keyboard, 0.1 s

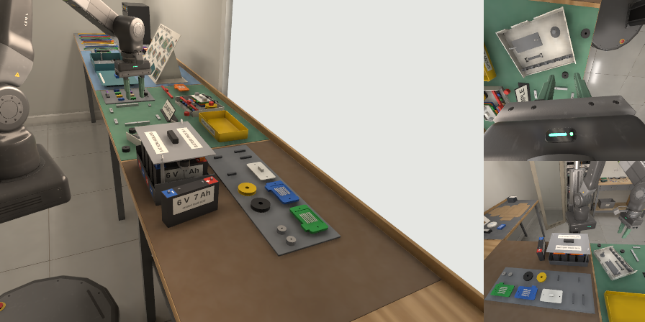R -352 408 1188, 0 100 0, -81 0 -59, 37. Base. Camera 1433, 4 48 88, 100 -8 0

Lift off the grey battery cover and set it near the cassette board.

> d15 r4 s23 e1
